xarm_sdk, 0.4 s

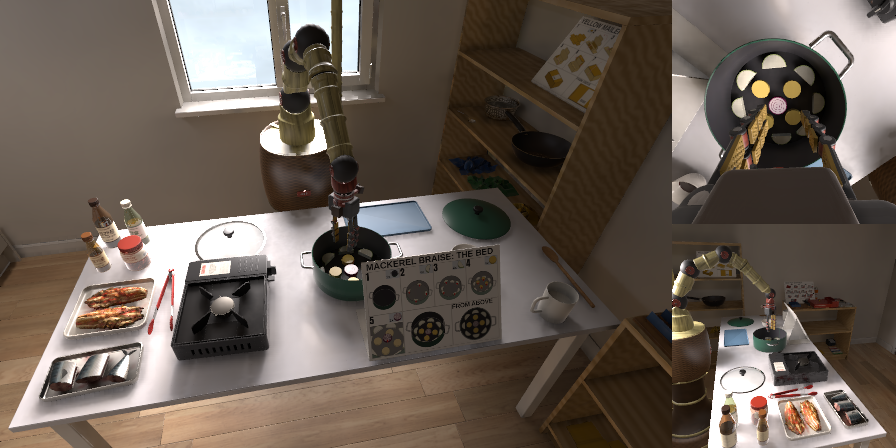R 665 96 168, 1 0 -100, -73 -68 -1, 54. Base. Camera 1608 -87 1022, -76 13 -63, 17 99 -1
arm.set_servo_cartesian([665.4, 96.1, 167.9, -179.5, -0.4, -47.1])
arm.set_gripper_position(346)
base.move(0.0, 0.0, 0.0)

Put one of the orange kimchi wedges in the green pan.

arm.set_servo_cartesian([667.1, -13.3, 191.9, -179.8, 0.0, -55.7])
arm.set_gripper_position(577)
base.move(0.0, -0.1, 0.0)
